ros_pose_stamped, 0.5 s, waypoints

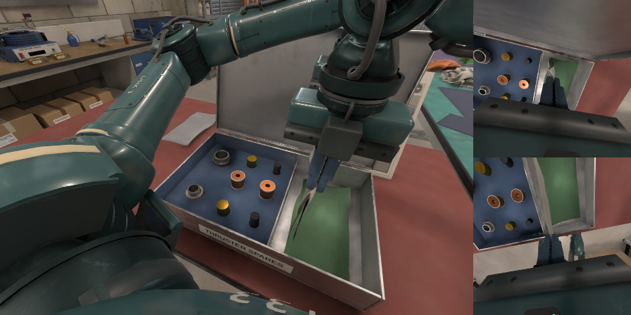R 310 104 214, 1 0 -100, 32 -95 0, 2. L 489 161 213, 11 5 -99, 31 -95 -2, 2. Base. Head 43 40. Camera 91 58 418, 56 52 -64, 68 -73 0
right_pose: {position: {x: 0.3098, y: 0.1036, z: 0.2140}, orientation: {x: -0.987, y: -0.160, z: -0.004, w: 0.001}}
right_gripper: {position: 0.0023}
left_pose: {position: {x: 0.4891, y: 0.1608, z: 0.2135}, orientation: {x: -0.986, y: -0.155, z: -0.059, w: 0.017}}
left_gripper: {position: 0.0023}
base: {forward: 0.0000, left: 0.0000, turn_left: 0.000}
head: {pan: 0.751, tilt: 0.699}

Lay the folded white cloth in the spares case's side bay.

right_pose: {position: {x: 0.3089, y: 0.1125, z: 0.1376}, orientation: {x: -0.987, y: -0.160, z: -0.004, w: 0.001}}
right_gripper: {position: 0.0036}
left_pose: {position: {x: 0.4876, y: 0.1694, z: 0.1373}, orientation: {x: -0.986, y: -0.155, z: -0.059, w: 0.017}}
left_gripper: {position: 0.0030}
base: {forward: -0.0001, left: 0.0001, turn_left: 0.000}
head: {pan: 0.750, tilt: 0.699}
